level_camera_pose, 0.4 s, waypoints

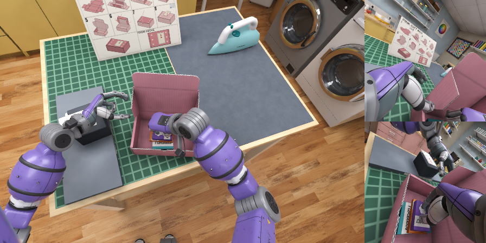R -35 654 270, 5 99 14, -92 -1 39, 15, tips 15 32 124, 21 62 125, 4 61 126, -13 62 122. L -162 586 336, 91 38 19, 21 0 -98, 58, tips 15 -10 125, 23 -83 125, 6 -83 126, -10 -40 66. Base. Camera 719, 6 90 44, 100 -6 0
R491664318505599514408499539015t500500500i500500500m500500500r500500500 L460646334591538519521500402058t500500500i500500500m500500500r500500500 B500500500

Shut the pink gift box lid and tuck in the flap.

R492664317506599513408500540034t501489500i501519501m500510500r500510500 L458646329586548516518500402073t500510500i500490500m500490500
